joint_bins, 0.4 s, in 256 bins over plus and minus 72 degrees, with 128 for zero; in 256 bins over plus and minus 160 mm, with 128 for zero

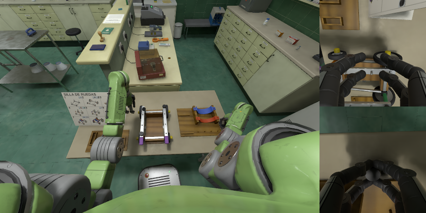R joints 51 6 50 26 150 98 -76, 379 -572 11, 1 0 -100, -99 10 -1, 0, tips 19 -6 146, 18 7 145, -18 6 146, -18 -7 146. L joints -9 -10 79 44 118 150 -59, 512 126 217, 0 0 -100, 99 -11 0, 24, tips 18 20 147, 18 -20 147, -18 -20 147, -18 20 147. Torso joints 812. Base. Head -8 56. Camera 104 -12 819, 55 -8 -83, -14 -99 0

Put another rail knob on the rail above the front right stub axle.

127 123 138 130 123 138 124 0 128 128 128 128 128 128 128 128 128 128 128 128 128 128 128 128 128 128 128 49 128 128 128 128 128 128 128 128 128 128 128 128 128 128 128 128 128 128
